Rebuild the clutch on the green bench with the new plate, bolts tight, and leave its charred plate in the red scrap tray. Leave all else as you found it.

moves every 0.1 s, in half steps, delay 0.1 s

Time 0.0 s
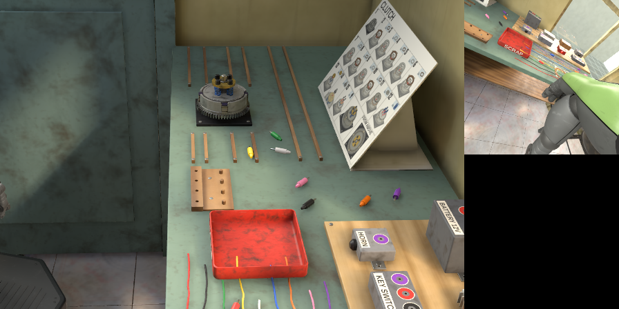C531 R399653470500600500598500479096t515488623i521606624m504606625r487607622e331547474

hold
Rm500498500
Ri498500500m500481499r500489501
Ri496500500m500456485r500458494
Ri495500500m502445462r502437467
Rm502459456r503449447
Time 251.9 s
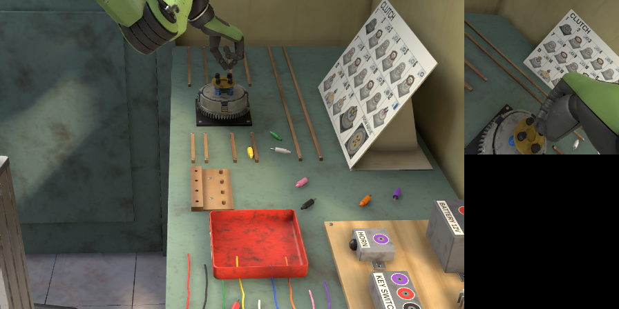C531 R500666636506600493598495521000t516541621i517553622m506544572r490541564e462611560

R502500503499494498500
R501500502497494499500
R502500503497494499500
R501500504499494498500
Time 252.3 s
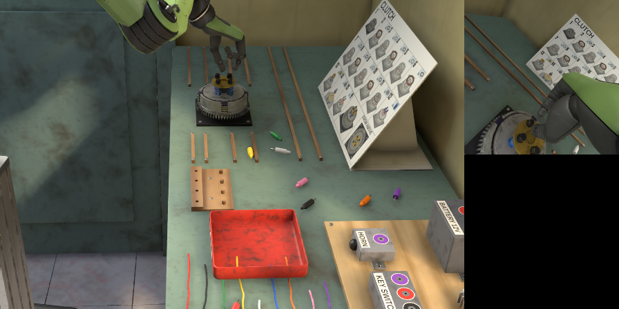C531 R501666637508599492596495526007t515531625i515563625m506544574r490540566e462611560

R501500504499494498500
R501500502499494498500
R501500502499496498500
hold
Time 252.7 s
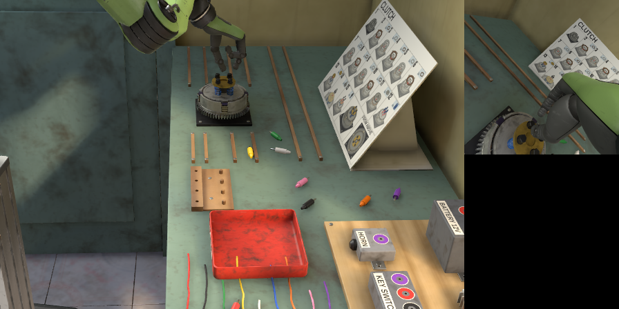C531 R501666638509599492595494530008t515530625i515563625m506544574r490540566e462611560

hold
hold
R500502500500500500500
R500506500
R500512500
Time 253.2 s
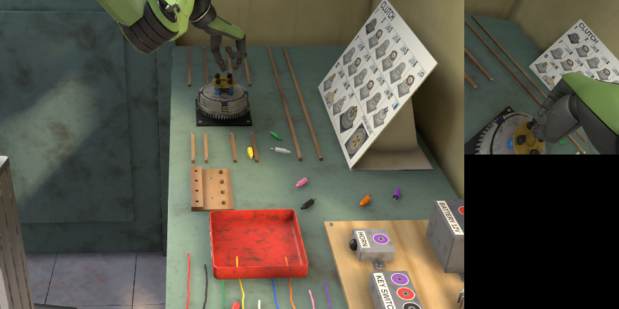C531 R502666638509599491595494531008t515530625i515563625m506544574r490540566e462611560

R500514500499498503500
R498516501
R500514500
R500512500501500502500
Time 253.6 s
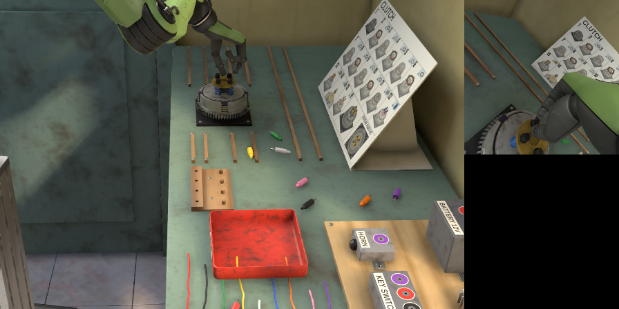C531 R501669638508599491595496532008t515530625i515563625m506544574r490540566e461612561

R500508500
hold
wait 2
R500500500t500504499i500497499
R500502500t501515496i502486496m500500498r500500498
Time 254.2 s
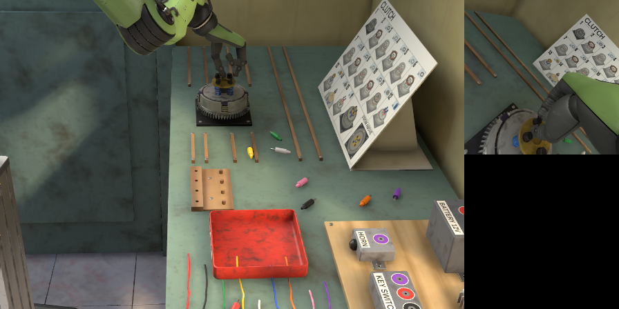C531 R502671638507599492595496532008t515530625i515563625m506544574r490540566e461612561

Rt500504499i500497499m500499500r500500499
R500500500500502500500t501514495i502488496m500500498r500500498
R500500500503508501500t503524490i504479490m500500497r500500497
R502500499505518504500t503527488i505476488m500500497
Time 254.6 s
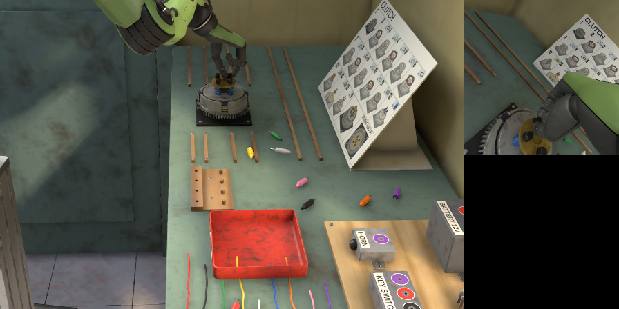C531 R502671638507599492595496531000t516536623i516557624m506544573r490540564e461612561

R502498499511536505500m500500497r500500497
R502498496515552507500t503525489i504478490m500500497r500500497
R502498496516568509500t503524490i504479491m500500497
R501500497516578509500t503522491i503481492m500500497r500501497
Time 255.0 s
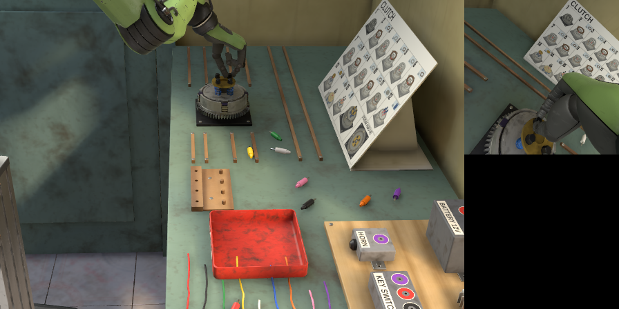C531 R502671638502600498600498508000t515536623i516556624m506544569r490540561e460613564

R501500497510578508500t503520492i503484493m500500497
R500498500505568507500t503516494i499487494m500500497r500501497
R501498502501552504500t508511496i494491495m500500497r500501498
R501500497499536503500t509509497i499492496
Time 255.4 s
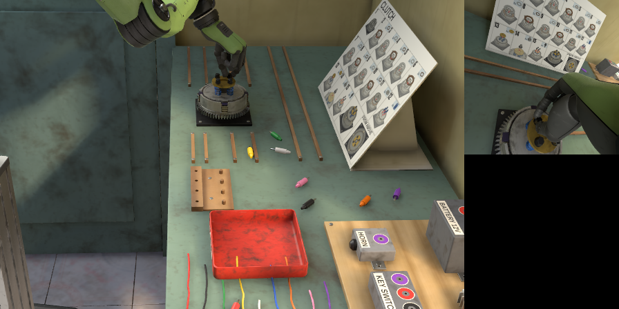C531 R501671638498600506588505453000t512538623i518557624m506544565r490541557e457613577

R499500496498520501500t507509497i501492497m500501498r500501499
R499498498t505513496i501490497r500501499
Rt503518493i502485494
Rt502520492i502484493
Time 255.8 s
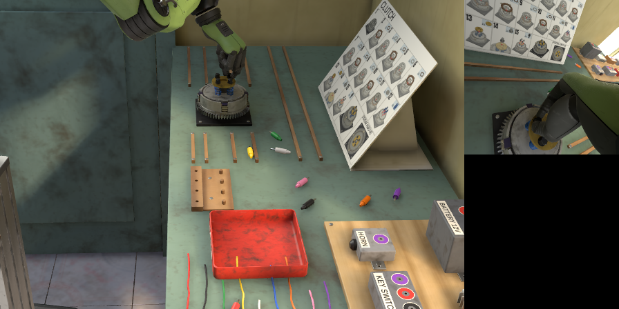C531 R501671637497600506581506442000t517536623i517557624m506545563r490542556e457613580

R500500500500498500500t502519493
R500498500502488499500t502518493i503485494
R500498500501476497500
R500500500499454496500t502517494i503486495
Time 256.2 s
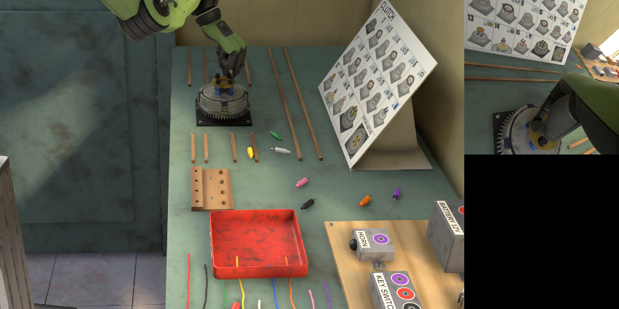C531 R501671637497600506583505444000t517536624i516556624m506545563r490543556e457613579

R501500502497434495500i502486495
R501498502490414492500t502516495i501487495
R501500504483402490500t502515495i501488495
R497502507474394487500t502513496i501490496
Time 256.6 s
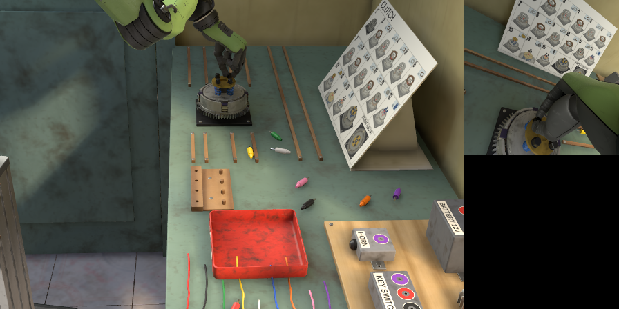C531 R502671637499600502599501485000t517536624i517556624m506545563r490543556e459613568

R495502506467394484500t501511496i501492497
R493502505465402481500i501493497
R493502505468414478500t501509497
R495502503477434482500t501509497i501492497
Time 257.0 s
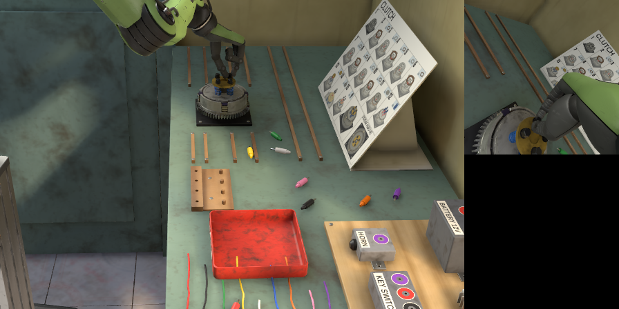C531 R501671638518597483579496561000t517536624i517557624m506545563r490543556e462612557

R496504501485454486500t501512496i501488496
R498502501493476493500t501515495i502486495
hold
hold
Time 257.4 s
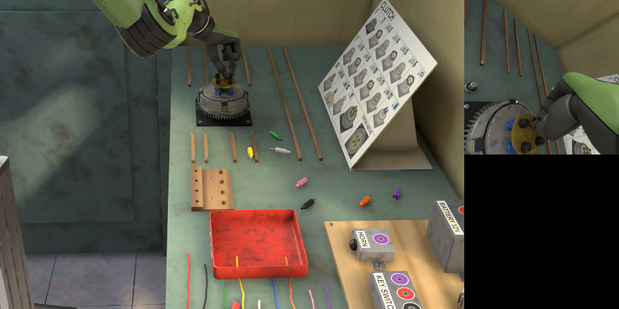C531 R501671638531593481558497581000t517536624i516557624m506545562r490543556e462611555

R500502500500500500500t501514495i502488495
Rt500513496i501489496
Rt500512496i501490496
R500500500
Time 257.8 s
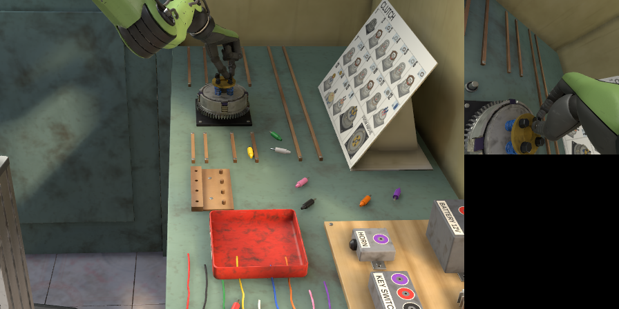C531 R501671638532593481558497582000t517536624i516557624m506545562r490543556e462611555

R500498500t501511497i502491497
hold
R502496499
hold
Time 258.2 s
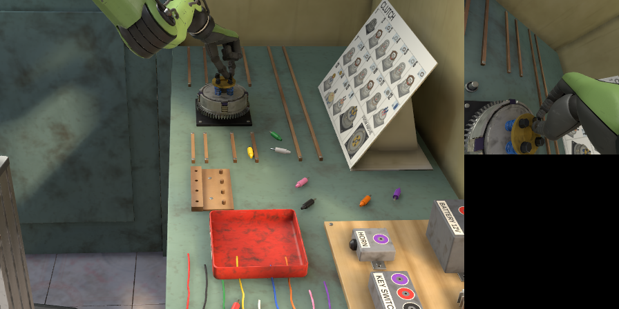C531 R501671638532593481558497581000t516536624i517557625m506545562r490543556e462611555

Rt500508497i500492497
Rt500507498i500493498
Rt500506498i500494498
Rt500505499i501496499
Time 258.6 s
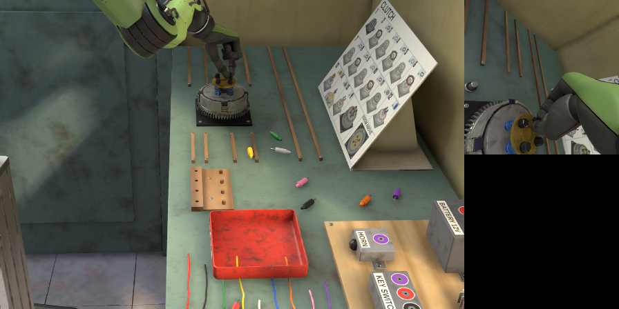C531 R501670638532593481558497581000t517536624i516558625m506545562r490543556e462611555

Rt500502499i500498499
Rt500499500i500501500
Rt500498500i500502500
Rt500497500i500503500
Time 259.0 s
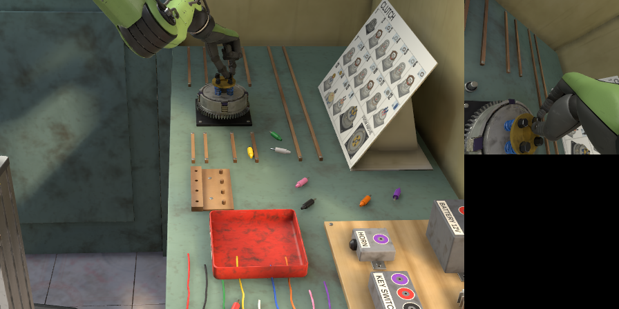C531 R501670638532593481558497581002t516535624i516559625m506545562r490543556e462611555

hold
Rt500497500m500500502r500499502
Rt499498500i499502500m500499505r500499505
Rt499498500m500497506r500497506
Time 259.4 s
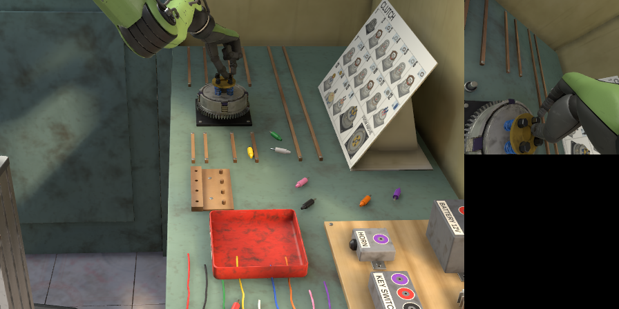C531 R501670638532593481558497581007t516531624i516562625m506544565r490542558e462611555

Rm500499507r500498506
R498498501r500499505
R498496501500500500500m500501504r500500504
R498492501
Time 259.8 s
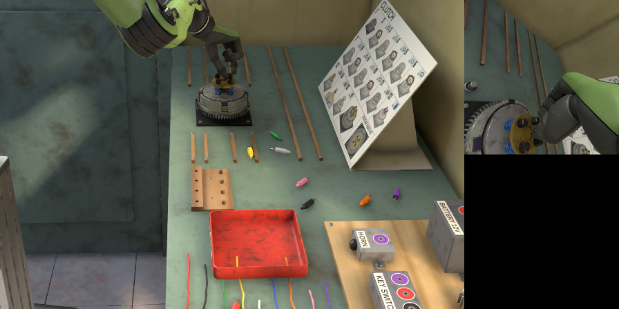C531 R501670638532593481558497581008t516530624i515563625m507543571r490540564e462611555

R500488500i500500501m500500502
R500484500501500497500m500500502
R499478498
R499472498501502497500
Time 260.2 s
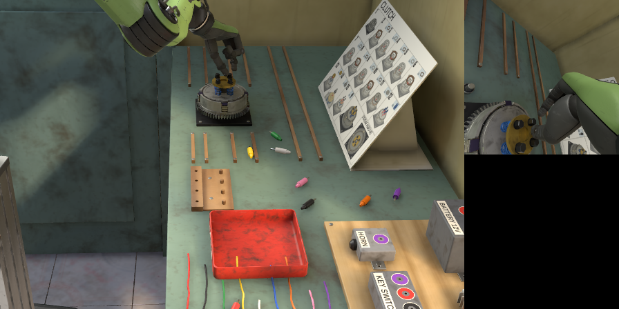C531 R501668638533593481558496581008t516530624i515563626m507543574r490540566e463610554

R498474501501502497500
R498478501
R500488500499500498500
hold
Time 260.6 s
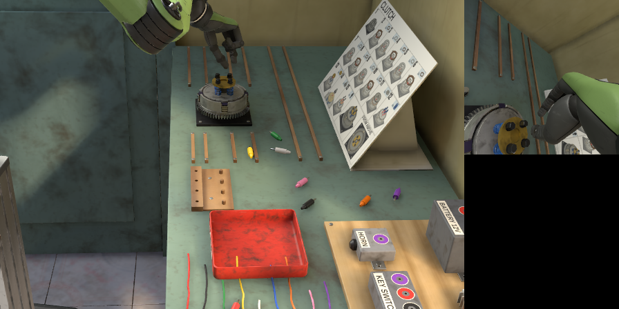C531 R501663638535592481559494581008t516530624i515563626m507543574r490540566e465608554

R500500500500500500500
hold
Ri500501499
Rt499495501i500507501m499500504
Rt499483503i501519503m498505523
Rt499469501i503530501m497528543
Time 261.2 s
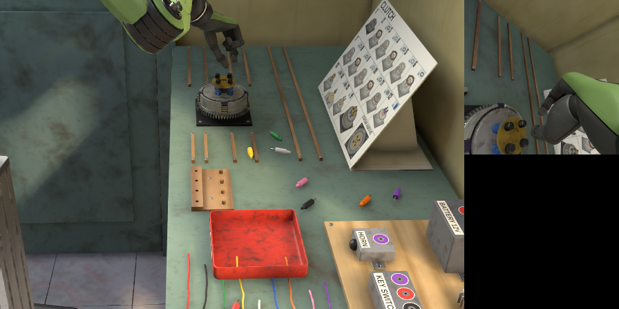C531 R501662638535592481559494581012t515528625i515567626m506543577r490540566e465608554

Rt500465498i507533498m501552544
Rt501474496i505523496m502552526
Ri505513497m501537507
Rm501517500
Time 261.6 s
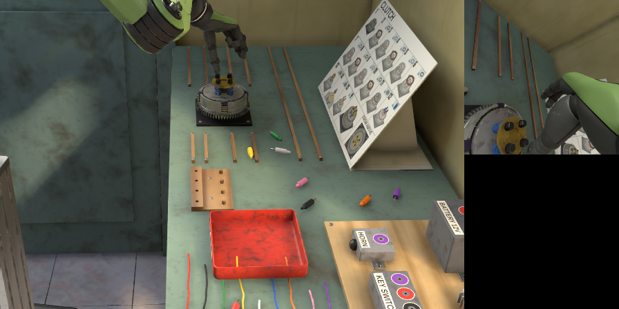C531 R501663638535592481559494581096t515490623i522605625m506599626r490540566e465608554

hold
hold
Rm500501500
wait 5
R500500500502506503500t500508501i500494501m500497500
R499500498506514505500t500510501i500485501m500488500
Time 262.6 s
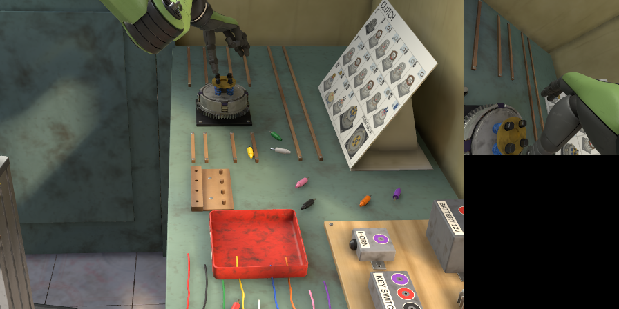C531 R501663638535592481559494581096t515488623i524606624m507606625r490540566e465608554

R498500497507524507500t500509501
R499502496510530510500t499507501i500495500m500490500
R498502494514538513500i500499500
R497504492516546513500t500507501i500497501m500498500
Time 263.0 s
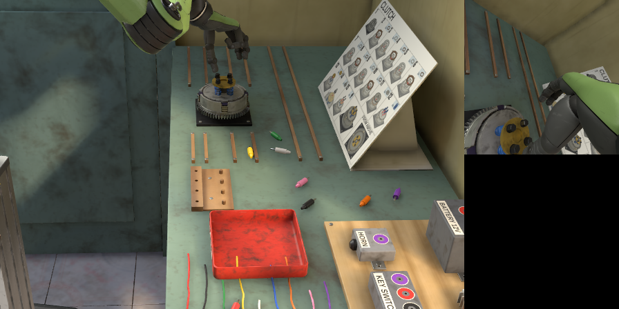C531 R501663637526595482573494568078t515500625i524592625m506593625r490540566e464609556

R496504491519552514500t500502500i500499500m500499500
R498504490521554512500t500504500i500497500m500497500
R496504488520554511500t500499500i500501500m500499500
R496506488518550509500t500504500i500498500m500496500r500500499
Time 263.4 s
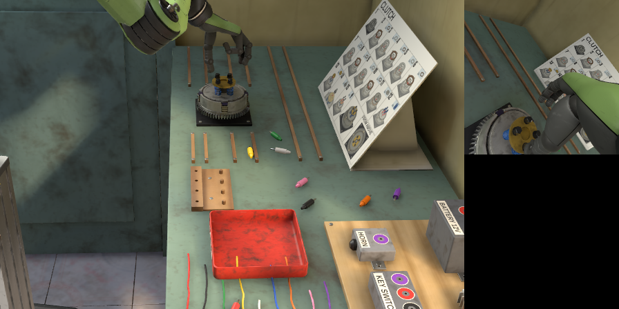C531 R500664636513598487591494541072t515504625i524590626m506591625r490540566e463610558

R496504491515544507500t500498500i500502500m500501500r500500501
R497504492512536504500
R497502495509528503500r500500501
R498502497507520503500
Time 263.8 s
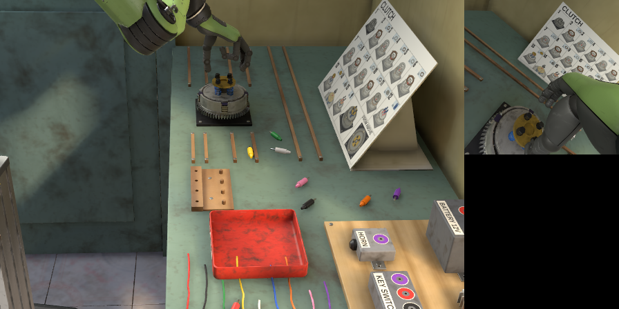C531 R498665634504600497600496506073t515503625i524591626m506591625r490540566e461612560

R499500498
hold
R500500500500500500500
hold
R500500500
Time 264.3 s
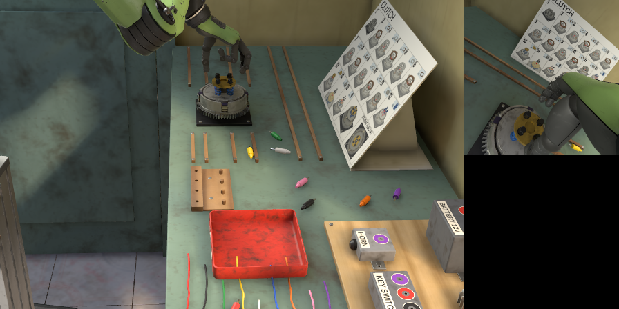C531 R498666634503600499600497500074t515503625i524592626m506591625r490540566e461612560

R500508500
R500518500501500502500
R500526500502500503500
R500530500502500503500
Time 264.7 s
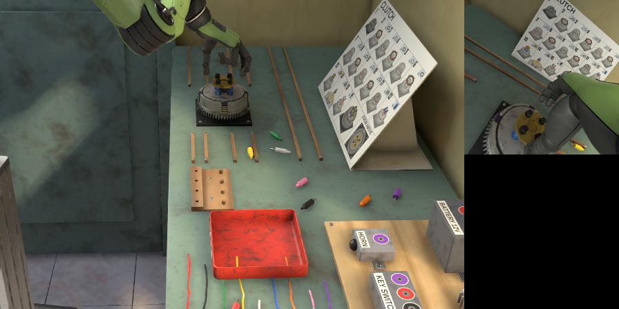C531 R498668634502600499600498500074t515503625i524592626m506591625r490540566e461612560

R500528500501498504500
R500524500
R500516500
R500510500501500502500
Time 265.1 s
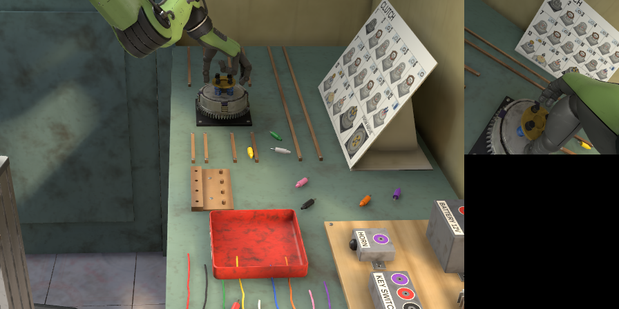C531 R498674634500600500600500501074t515503625i524592626m506591625r490540566e459614561

hold
R499502498
hold
hold
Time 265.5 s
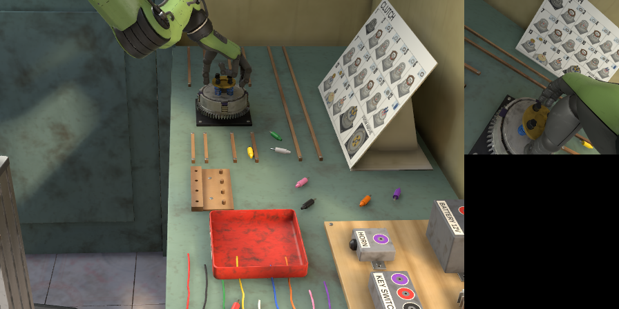C531 R498675634499600500600501501074t515503625i524592626m506591625r490540566e458614561

Rt500501500i500497500m500496500
Rt500509500i500489500m500489500
hold
Rt500508500i500496500m500495500
Rt500501500i500498500m500498500
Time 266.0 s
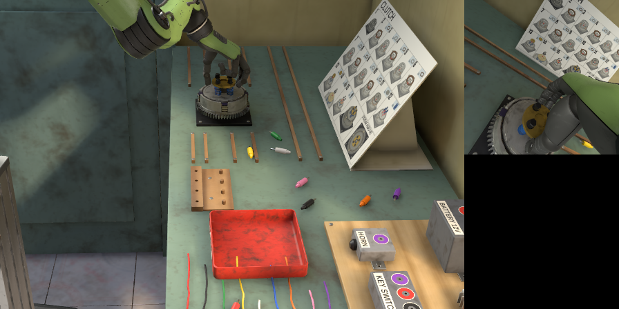C531 R498675634499600500600501501058t515509625i524583626m506582625r490540566e458614561

Rt500502499i500498499m500497499r500500499
Rt501513498i499492499m500491498r500500497
Rt502524496i499488498m500487497
Ri499489499r500500497
Rt501521497i499488499m499487498r500500497
Rt500516498i499490499m499490498r500500497
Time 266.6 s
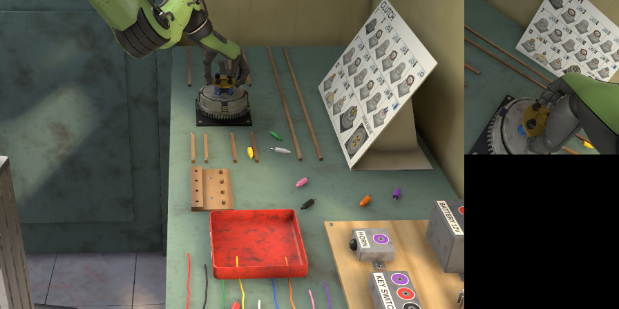C531 R498675634499600500600501501053t515512624i524580625m507580625r490540563e458614561

Rt500512499i500493500m500492499r500500497
Rt500509500i500495500m501494499r500500497
Rt500506500i500496500m501495500
Rt499505500i499497500m500496500r500501498
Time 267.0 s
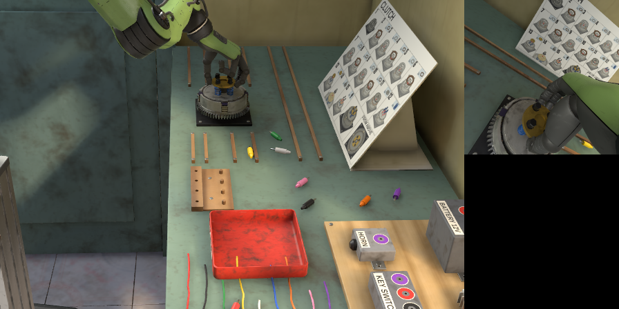C531 R498675634499600500600501501054t515510624i524579626m506579625r490540560e458614561

Rt500505500r500502500
Ri500498500m500497499
R500498500r500500502
Rt500508500i500497500m500496499r500500501
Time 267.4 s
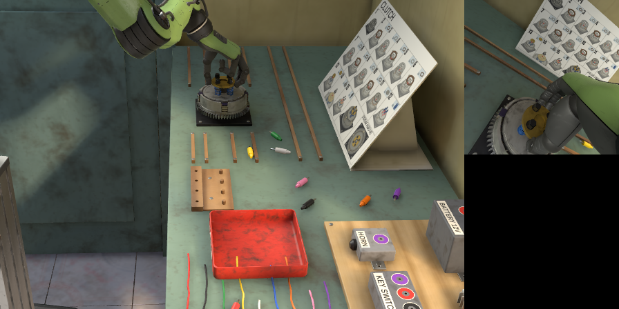C531 R498675634500600500600500501055t515509625i524579626m506579626r490542558e458614561

R500496500t500509499
R498496501500500500500t500510499r500501499
R498494501t500508499r500501498
R500494500t500507500
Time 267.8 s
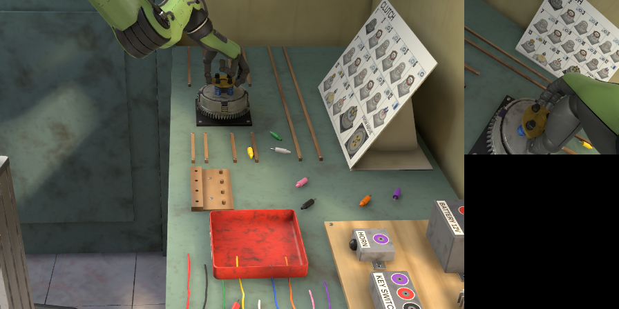C531 R498674634500600500600500501054t515510624i524580626m507579626r490542559e459614561

R500494500t500505500
Ri499497499m500496499r500499501
R500498500500500500500t501505500r500499502
hold
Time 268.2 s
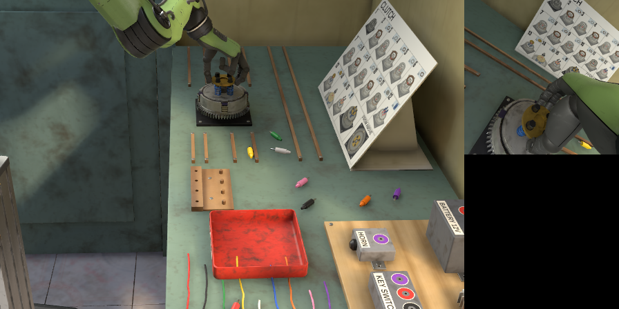C531 R498673634500600500600500500055t515509624i524579626m507579626r490542558e459614561

R500498500t501508500
Rt500510500i500497500m500496499
Rr500501499
Ri500496500m500495499r500501498
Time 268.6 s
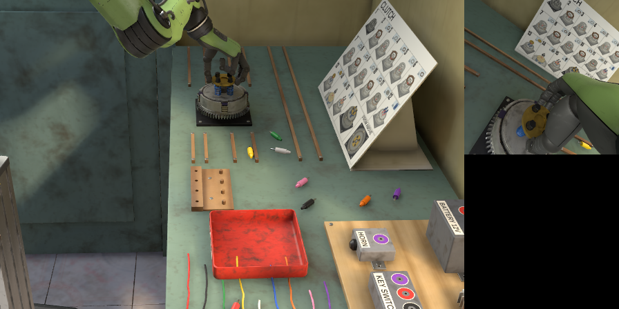C531 R498673634500600500600500500054t515510625i524579625m507579625r490542559e459614561

hold
Rr500500498
hold
R497496499
R497494499
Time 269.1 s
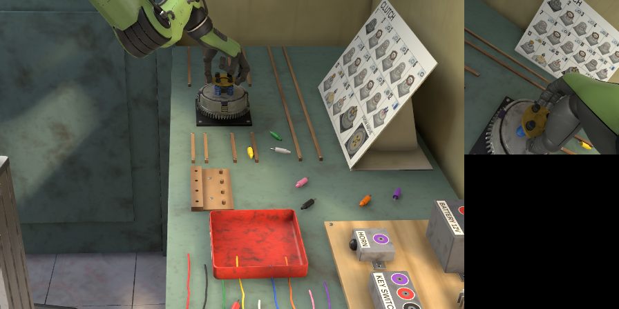C531 R498673634500600500600500500054t515510625i524579625m507579625r490542557e459614561

R500494500
R500494500500500500500
hold
hold
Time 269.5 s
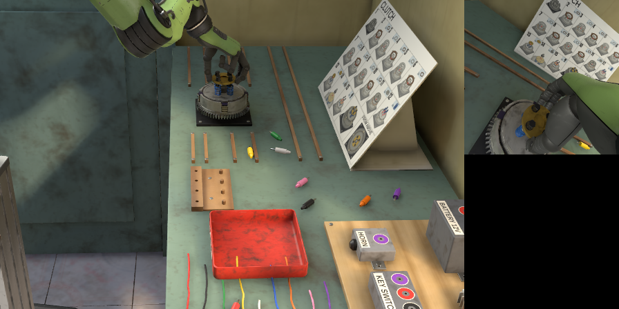C531 R498672634501600500600499500054t515510625i524579625m507579625r490542557e459613561

hold
R498494501500500500500
R498490501
R499486498499502498500
R500484493499504498500
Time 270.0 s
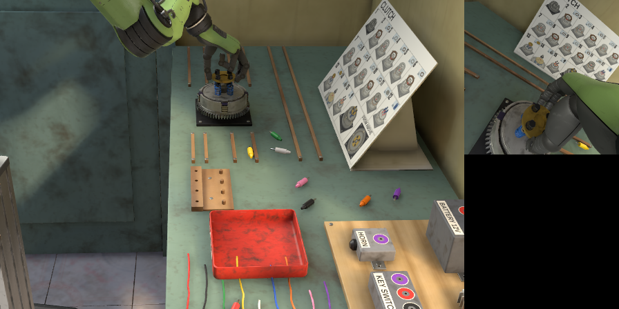C531 R498671634501600500600499500054t515510625i524579625m507579625r490542557e459613561

R503484473499514496500
R506490452498522494500
R508500434499512491500
R508508427502490489500
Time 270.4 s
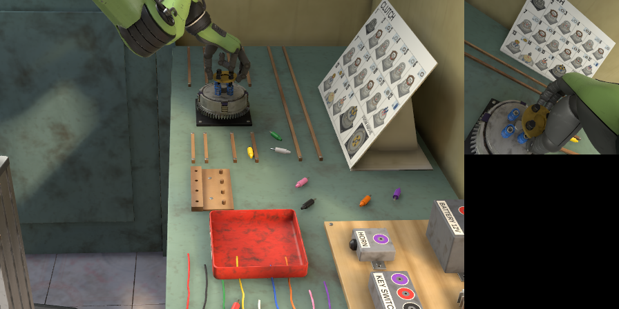C531 R499669627504600499599496490054t515510625i524579625m507579625r490542557e461612558

R509514428505460489500
R508514438503434493500
R506516449499420498500
R504516456495418503500
